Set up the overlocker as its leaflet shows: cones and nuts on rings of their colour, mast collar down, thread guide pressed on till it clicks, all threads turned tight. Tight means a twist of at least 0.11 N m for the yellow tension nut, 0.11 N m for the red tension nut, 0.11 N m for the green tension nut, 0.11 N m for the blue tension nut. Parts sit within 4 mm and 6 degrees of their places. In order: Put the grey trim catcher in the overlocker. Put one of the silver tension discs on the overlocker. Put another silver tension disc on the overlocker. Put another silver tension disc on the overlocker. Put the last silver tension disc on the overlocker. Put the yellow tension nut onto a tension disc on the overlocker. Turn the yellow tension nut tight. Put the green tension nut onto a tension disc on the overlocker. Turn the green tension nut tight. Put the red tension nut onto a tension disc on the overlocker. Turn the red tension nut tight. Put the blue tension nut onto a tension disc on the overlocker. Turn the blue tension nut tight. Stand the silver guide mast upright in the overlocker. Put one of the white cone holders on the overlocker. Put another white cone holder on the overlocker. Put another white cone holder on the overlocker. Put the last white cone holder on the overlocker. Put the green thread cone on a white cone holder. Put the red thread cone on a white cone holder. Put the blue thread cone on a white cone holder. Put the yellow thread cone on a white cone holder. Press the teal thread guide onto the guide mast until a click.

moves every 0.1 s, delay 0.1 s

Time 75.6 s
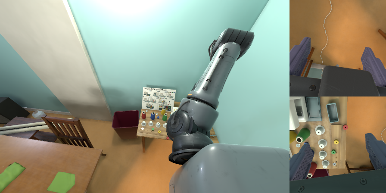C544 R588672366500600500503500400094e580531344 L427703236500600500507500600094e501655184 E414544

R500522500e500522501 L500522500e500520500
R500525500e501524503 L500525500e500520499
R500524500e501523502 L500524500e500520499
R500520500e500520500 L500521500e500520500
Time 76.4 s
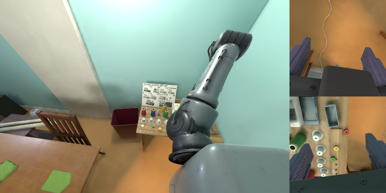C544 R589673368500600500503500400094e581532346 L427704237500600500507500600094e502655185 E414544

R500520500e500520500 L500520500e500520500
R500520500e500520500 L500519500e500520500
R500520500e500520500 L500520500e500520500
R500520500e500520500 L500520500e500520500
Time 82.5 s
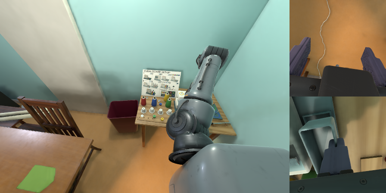C544 R594683392499600499488499401002e577546359 L426699238500600500507500600094e500651186 E414544

hold
hold
hold
R500503500500501500500
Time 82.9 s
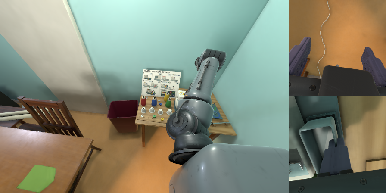C544 R595684393500600500488500401002e577547359 L426699238500600500507500600094e500651186 E414544

R501506500
R501505500
R500503500
R499506500
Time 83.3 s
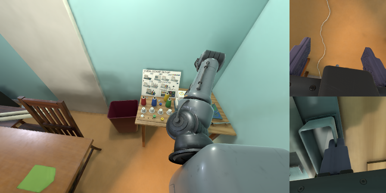C544 R595686393500600500487500401002e578549360 L426699237500600500507500600094e500651186 E414544

R499509500
R499508499
hold
hold
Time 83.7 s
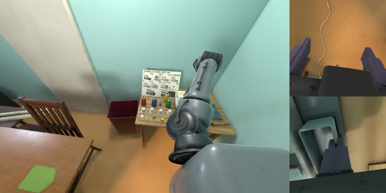C544 R595688393502600500487500401002e577550360 L426700238500600500507500600094e500651186 E414544

hold
hold
R500506497
hold
R500506497500500502500
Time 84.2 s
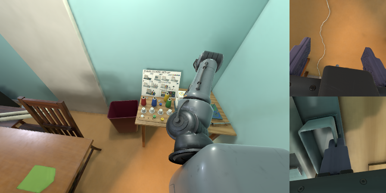C544 R595687393502600500487500401002e577550360 L426700238500600500507500600094e500651186 E414544

hold
R500506498
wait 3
R500506499
R499506499
R498506498
R498506497
hold
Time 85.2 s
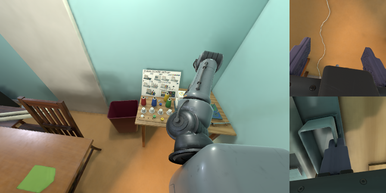C544 R595688393502600500487500401002e577550361 L426700238500600500507500600094e500651186 E414544

R499506496
R500506496
R501506497
R501506498
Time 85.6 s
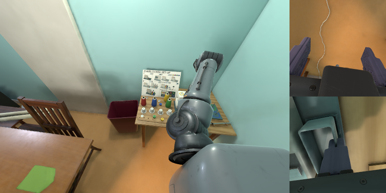C544 R595687393502600500487500401002e577550360 L426699238500600500507500600094e500651186 E414544

R500506499
hold
R499506498
hold
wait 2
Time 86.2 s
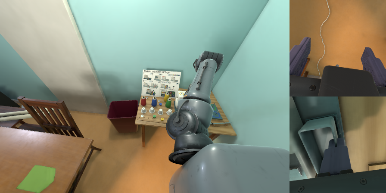C544 R595687393502600500487500401002e577550360 L426699238500600500507500600094e500651186 E414544

R499506499
R499506500
hold
R497506499
R497506498
R497506497
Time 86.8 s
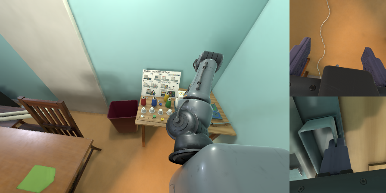C544 R595688393502600500487500401002e577550361 L426700238500600500507500600094e500651186 E414544

R498506496
R499506495
R500506496
R501506496
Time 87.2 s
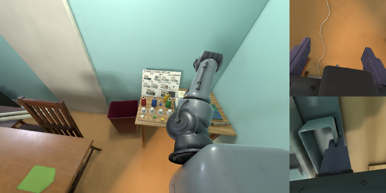C544 R595688393502600500487501401002e577550360 L426699238500600500507500600094e500651186 E414544

R501506498
R501506499
R500506499
R499506500
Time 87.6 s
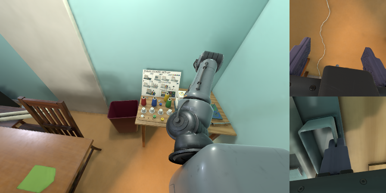C544 R595688393501600500487500401002e577550360 L426699238500600500507500600094e500651186 E414544

R499506499
R499506498
hold
hold
hold
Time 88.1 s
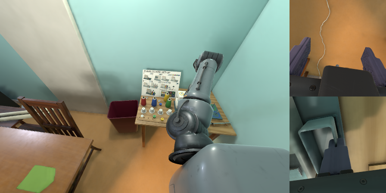C544 R595688393502600500487500401002e577550360 L426699238500600500507500600094e500651186 E414544

R499506499
R499506501
R498506501
R497506500
R496506499
R496506497
